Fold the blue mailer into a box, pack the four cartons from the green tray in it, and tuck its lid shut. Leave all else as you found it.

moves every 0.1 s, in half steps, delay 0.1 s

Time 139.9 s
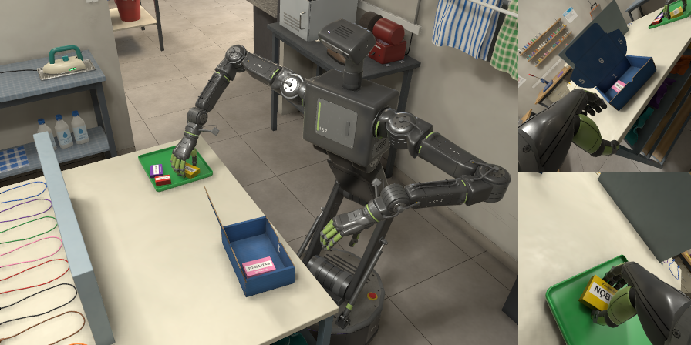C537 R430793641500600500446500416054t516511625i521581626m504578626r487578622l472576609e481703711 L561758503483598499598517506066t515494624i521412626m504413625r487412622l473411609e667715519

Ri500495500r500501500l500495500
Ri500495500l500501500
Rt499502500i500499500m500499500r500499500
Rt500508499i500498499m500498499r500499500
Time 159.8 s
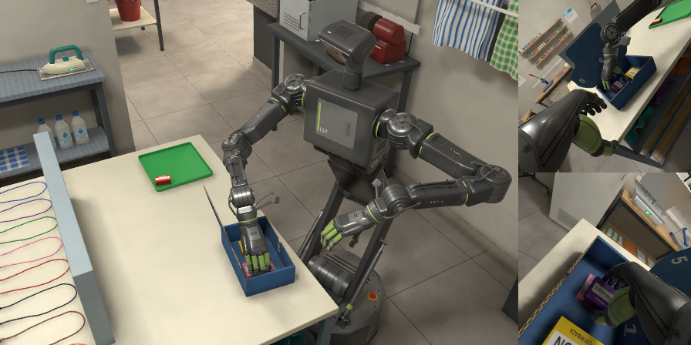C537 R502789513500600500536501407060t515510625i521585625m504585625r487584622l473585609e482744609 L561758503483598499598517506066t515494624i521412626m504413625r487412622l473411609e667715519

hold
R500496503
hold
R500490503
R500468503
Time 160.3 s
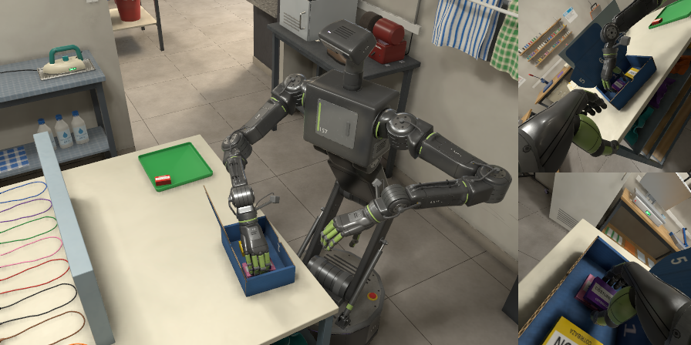C537 R502788513500600500536501407059t515510625i521584625m504584625r488584622l473586609e482744609 L561758503483598499598517506066t515494624i521412626m504413625r487412622l473411609e667715519

R501444504t500504500i500495500m500495500r500495500l500496500
R496420514
R490410531t499504500i500495500m500495500r500495500l500496500
R480428558t499504500i500496500m500496500r500496500l500496500
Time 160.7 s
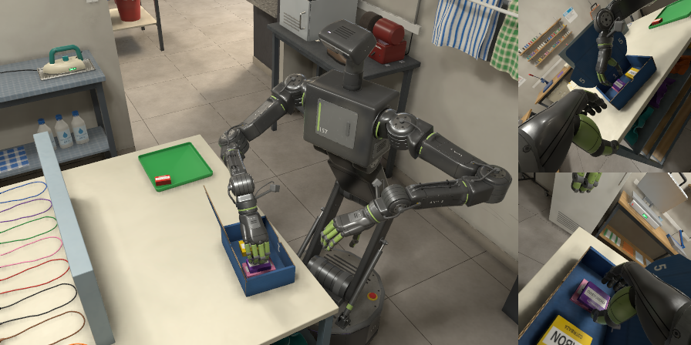C537 R501773515499600500536500407051t515513625i521579625m504579625r488579622l473582609e478738611 L561758503483598499598517506066t515494624i521412626m504413625r487412622l473411609e667715519

R470458586500502500500t500504500
R463480603t500503499m500499500
R463492606500502497500t500502500m500499500e456502595
R463496606
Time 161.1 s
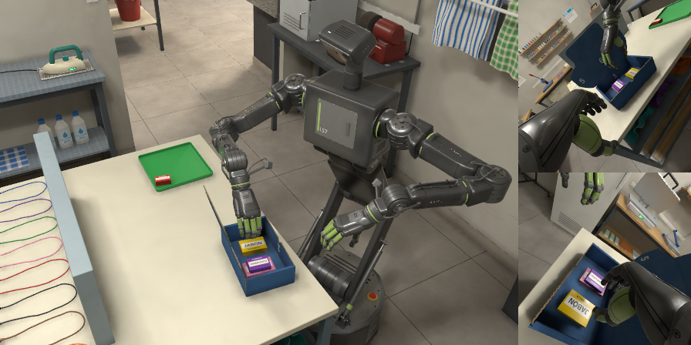C537 R493767538500600499535499406044t515517624i521577625m504576625r488577622l473579609e467738629 L561758503483598499598517505066t515494624i521412626m504413625r487412622l473411609e667715519

R466498606
R466498606
R463496606501502499500
R462496604
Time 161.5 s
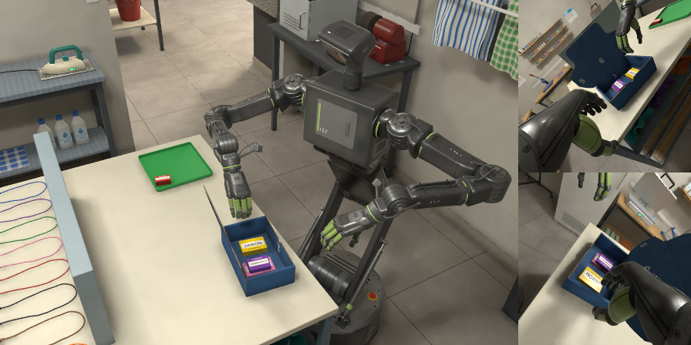C537 R486767558500600499534500406044t515517625i521576625m504576625r488577622l473579609e463737652 L561758503483598499598517506066t515494624i521412626m504413625r487412622l473411609e667715519

R459498604
R451500598
R438502590501502501500
R426504579
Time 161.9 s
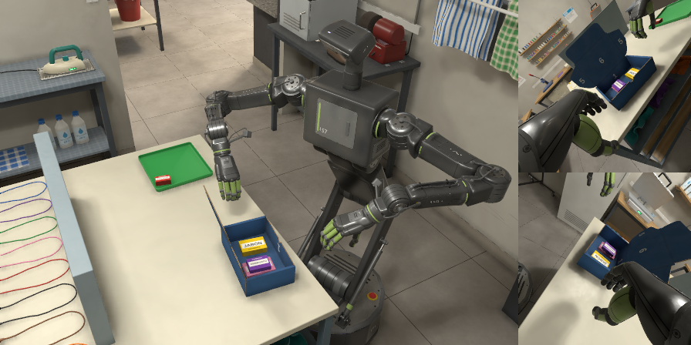C537 R475767579500600500533500406044t515517625i521576625m504576625r488577622l473579609e464731675 L561758503483598499598517506066t515494624i521412626m504413625r487412622l473411609e667715519

R417506569501502499500
R413508565
R412510563500502500500e512472543
R412508563
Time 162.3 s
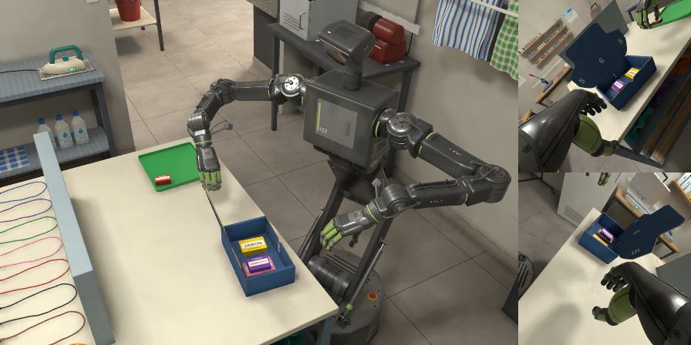C537 R457769593500600500532500405044t515517625i521576625m504576625r488577622l473579609e466725687 L561758503483598499598517506066t515494624i521412626m504413625r487412622l473411609e667715519

R413506562501502501500
R414508563
R412510563500502500500
R413508562500502500500
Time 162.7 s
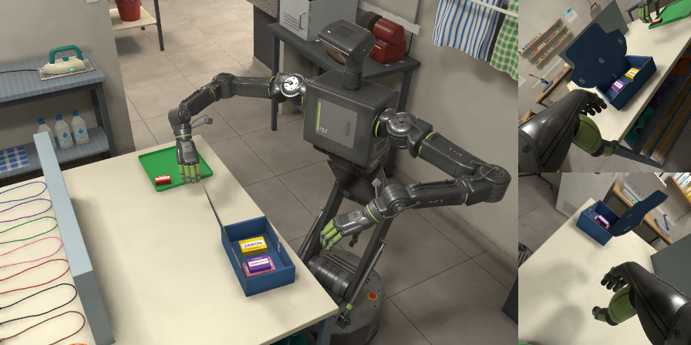C537 R437771607500600500530500405044t515517625i521576625m504576625r488577622l473579609e468723691 L561758503483598499598517506066t515494624i521412626m504413625r487412622l473411609e667715519

R413508562501502501500
R414508563
R415506560501502501500
R420506555
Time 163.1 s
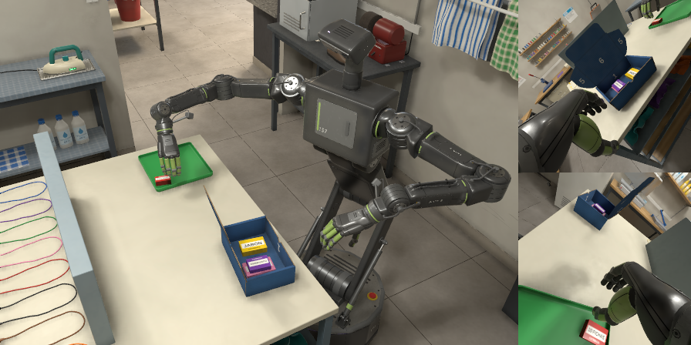C537 R418773620500600500529500404044t515517625i521576625m504576625r488577622l473579609e466725687 L561758503483598499598517506066t515494624i521412626m504413625r487412622l473411609e667715519

R435506547
R464502529
R490498509
hold
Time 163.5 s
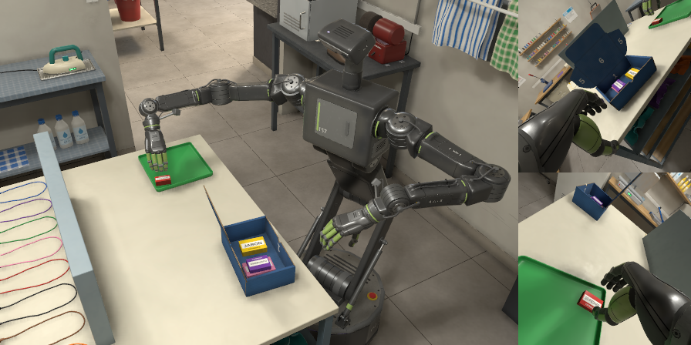C537 R408774627500600500529500404044t515517625i521576625m504576625r488577622l473579609e464726682 L561758503483599499598517506066t515494624i521412626m504413625r487412622l473411609e667715519

hold
R503498500500502500500
hold
R500512500t500498500i500502500m500502500r500502500l500502500
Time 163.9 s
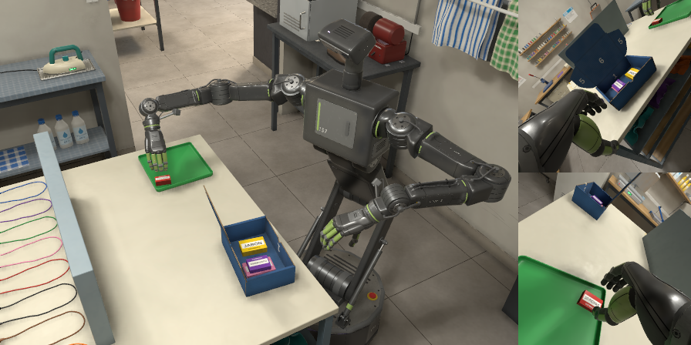C537 R408775627500600500528500404044t515517625i521576625m504576625r488577622l473579609e464726682 L561758503483599499598517506066t515494624i521412626m504413625r487412622l473411609e667715519

R497534503
R494554503i500501500
R494562503e497518479
R496560501
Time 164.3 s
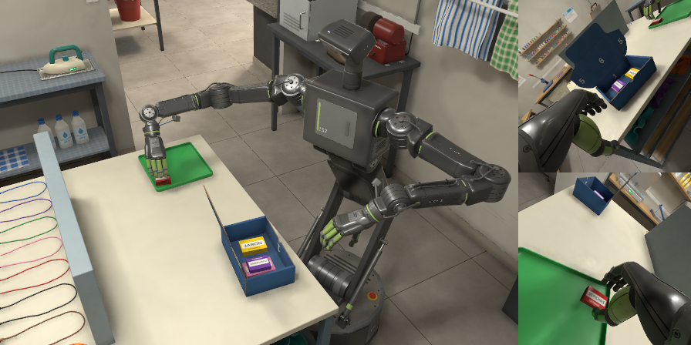C537 R407785627501600500528500404047t515516625i521578625m504578625r488578622l473581609e464730678 L561758503483599499598517506066t515494624i521412626m504413625r487412622l473411609e667715519

R500550500
R503532500t500506500i500495500m500495500r500495500l500496500
R504512499
R503500497t500506500i500495500r500495500
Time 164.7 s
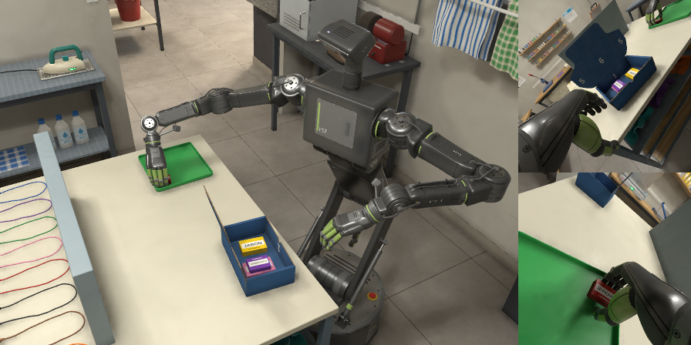C537 R407793627500600500528500404040t515519625i521575625m504574625r488575622l473578609e464733676 L561758503483599499598517506066t515494624i521412626m504413625r487412622l473411609e667715519

R503498497t500505500i500495500m500495500r500495500l500496500
Rt500505500i500495500r500495500l500496500
Rt500505500i500495500m500495500r500495500l500496500
Rt500502499i500499500m500500501r500495500l500495500
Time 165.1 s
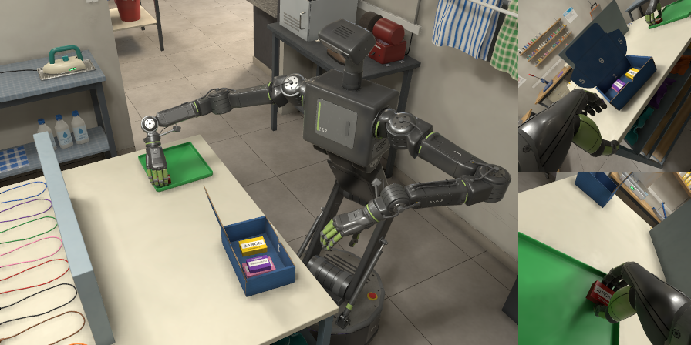C537 R407793626500600500528500404033t515523625i521570626m504570625r488570622l473573609e464733676 L561758503483598499598517506066t515494624i521412626m504413625r487412622l473411609e667715519

Rt500506498i500498499m500500499l500494500
Rt501511497i500496499m500499499r500499500
R503486500t500514497i500494499m500498499r500498499
R503462500
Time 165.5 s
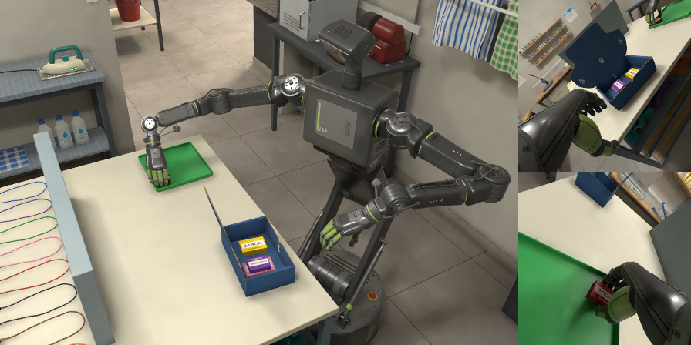C537 R407792626500600500528500404031t516524624i521570625m504570625r488569622l473568609e464733676 L561758503483599499598517506066t515494624i521412626m504413625r487412622l473411609e667715519

R507434496t500511498
R519412488m500497499
R540416475r500498499
R563442460500498500500
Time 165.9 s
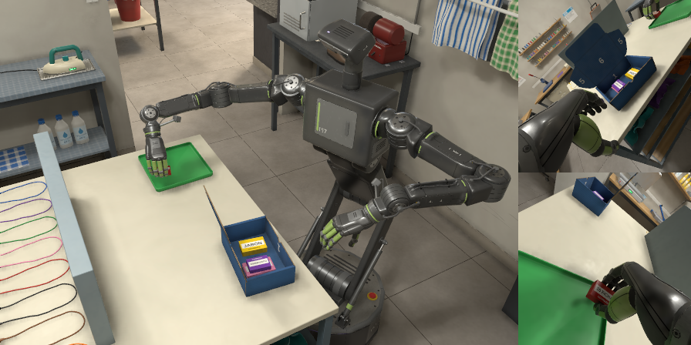C537 R411777623500600500528500404031t516524624i521570626m504570625r488568622l473567609e465727683 L561758503483599499598517505066t515494624i521412626m504413625r487412622l473411609e667715519

R582468448e511478539
R588480443
R591486443499498499500
R590490441t499511498r500499500
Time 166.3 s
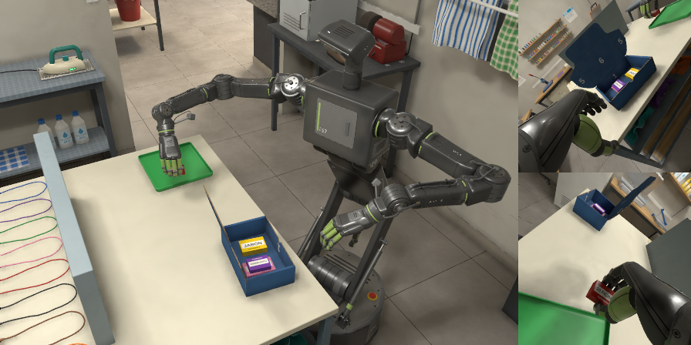C537 R429772611500600501530501404031t516524624i521570626m504570625r487569621l473567609e467724690 L561758503483599499598517506066t515494624i521412626m504413625r487412622l473411609e667715519

R590488441
R588488443500498500500
R589488444
R588488443497498500500
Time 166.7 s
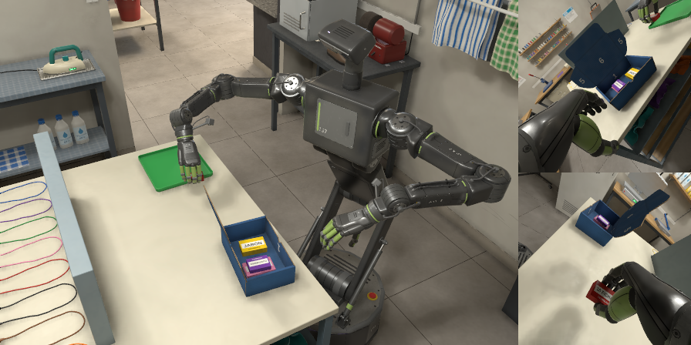C537 R450770597500600501531501405031t515524625i521570626m504570625r487569622l473567609e467724689 L561758503483599499598517506066t515494624i521412626m504413625r487412622l473411609e667715519

R590488441
R588488443500498500500
R590488441
R585488440499498499500e486518445
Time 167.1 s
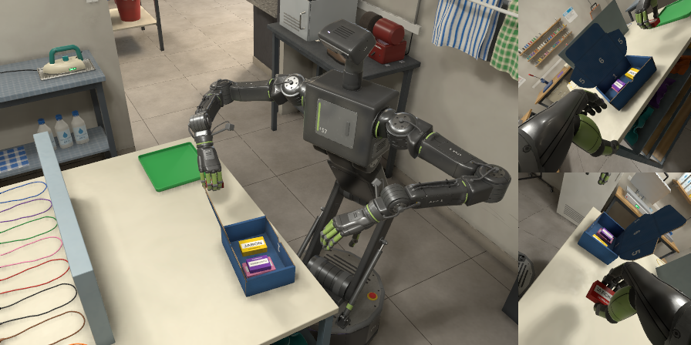C537 R467768586500600501532501405031t515524625i521570626m504570625r487569622l473567609e465729682 L561758503483599499598517506066t515494624i521412626m504413625r487412622l473411609e667715519

R580490434
R571492426499498499500
R560494417500498500500
R550496409500498500500
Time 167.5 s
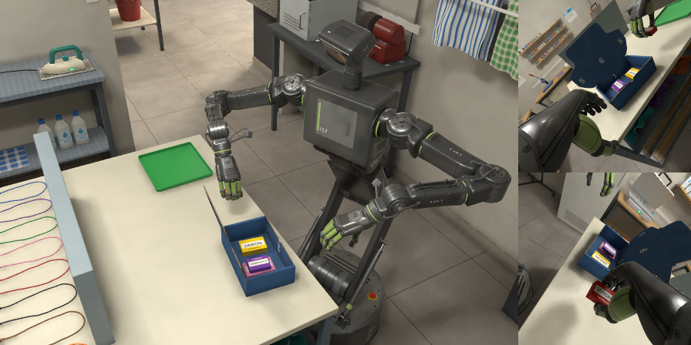C537 R483767569500600500533500406031t515524625i521570626m504570625r487569622l473567609e462734664 L561758503483599499598517506066t515494624i521412626m504413625r487412622l473411609e667715519

R545496406
R544498405499498501500
R542498406499496501500
R541500407
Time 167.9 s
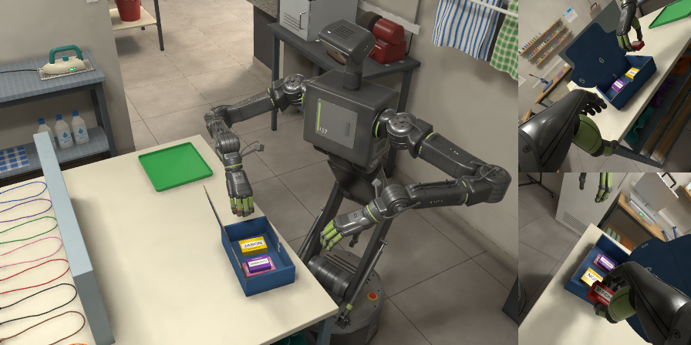C537 R492767548500600501535501406031t515524625i521570626m504570625r487569622l473567609e464738641 L561758503483599499598517506066t515494624i521412626m504413625r487412622l473411609e667715519

R535508423
R524522455t498511497r501498499
R510522481
R500512497
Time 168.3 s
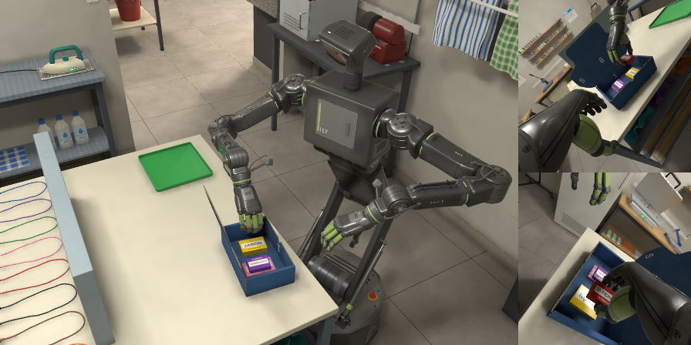C537 R498771535500600501536501407031t514524624i521570626m504570625r488569621l473567609e469740629 L561758503483598499598517506066t515494624i521412626m504413625r487412622l473411609e667715519

hold
hold
Rt500511498r500499500
R500508503
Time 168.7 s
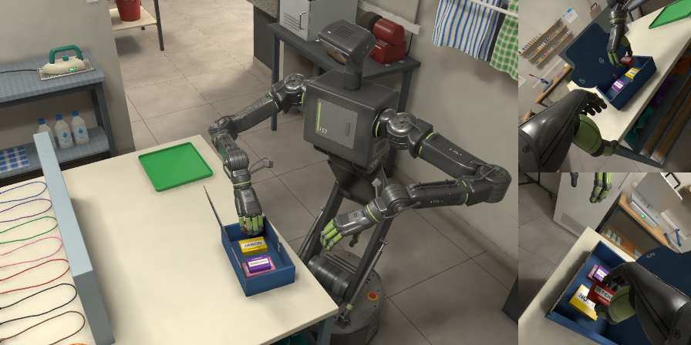C537 R497771535500600500536500407031t514524624i521570626m504570625r488570622l473567609e469740629 L561758503483598499598517506066t515494624i521412626m504413625r487412622l473411609e667715519

R500526503500498500500
R500550506
R501570504e509526510
R500568503
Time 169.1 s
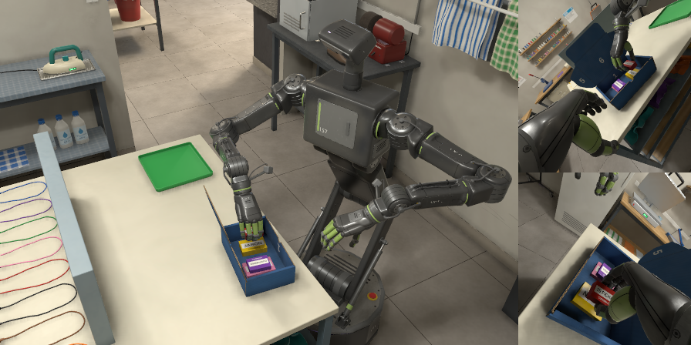C537 R498782536500600500536500407031t514524624i521570626m504570625r488570622l473567609e470744630 L561758503483598499598517506066t515494624i521412626m504413625r487412622l473411609e667715519

R500546503
R500524503t501506499i500497499m500499500
Rt500501500i500500501m500499500r500499500
Rt500498500i500503500m500502500r500502500l500502500
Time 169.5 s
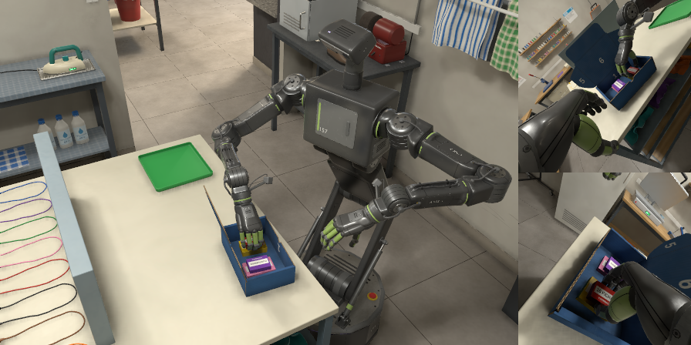C537 R497788535500600500536500407032t514523625i521569625m504570625r488570622l473567609e471747631 L561758503483598499598517505066t515494624i521412626m504413625r487412622l473411609e667715519

Rt500496500i500505500m500505500r500505500l500505500
Rt500493500i500510500m500509500r500508500l500513500
Rt501493499i500511500m500507500
Rt501496500i500511501m500506501
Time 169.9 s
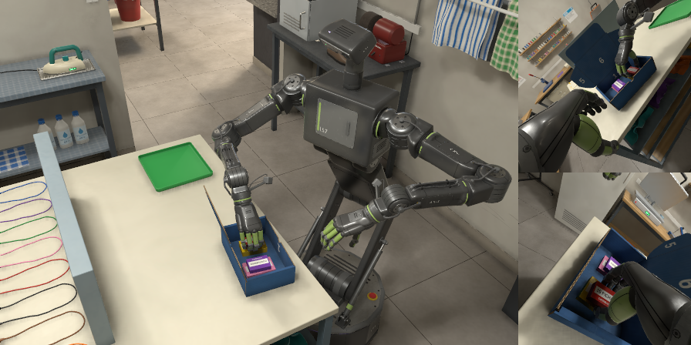C537 R497788535500600500536499407044t514517624i521574625m504577625r488577622l473578610e471747631 L561758503483598499598517506066t515494624i521412626m504413625r487412622l473411609e667715519

Rt501499500i500510501
Rm500503501
R501504504i499500500
Ri500496500
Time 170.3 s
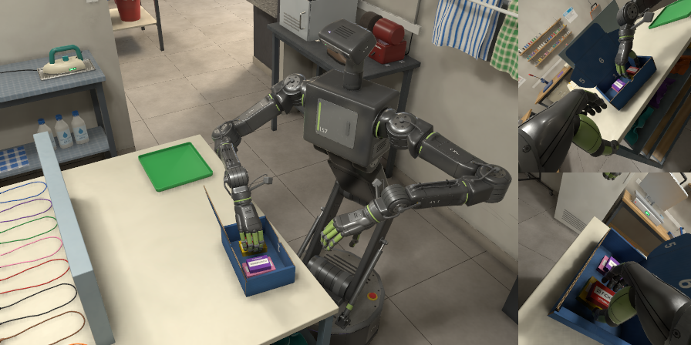C537 R497788535500600499536499407049t515515624i521582626m504577624r488578622l473580609e471747631 L561758503483598499598517506066t515494624i521412626m504413625r487412622l473411609e667715519

Ri500495500
Rm500504502
R500502506
R500488506
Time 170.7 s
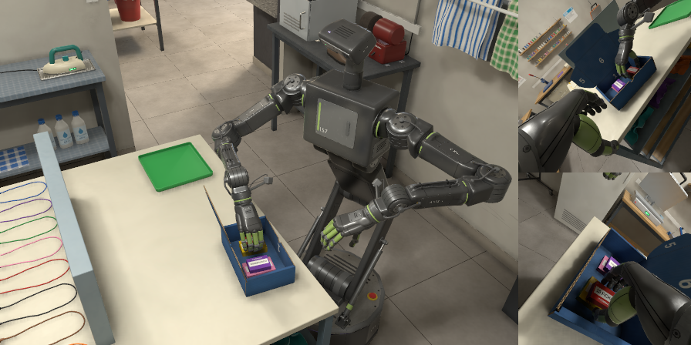C537 R497788535500600499536499407047t515515624i521578626m504577625r488578622l473580609e471747631 L561758503483598499598517506066t515494624i521412626m504413625r487412622l473411609e667715519

R500464503m500504502
R498434507t500491500i500509500m500510500r500510500l500507500
R495412518500502500500m500507499
R484418542497504500500
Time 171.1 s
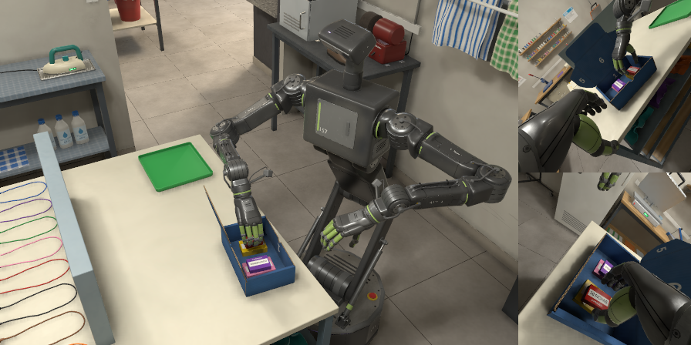C537 R497776537500600500536500407061t515510625i521585626m504587626r488585622l473586610e469742631 L561758503483598499598517506066t515494624i521412626m504413625r487412622l473411609e667715519

R469442571497506500500l500502500
R459468593496508498500l500502499
R458486600496508498500
R458494600497508497500
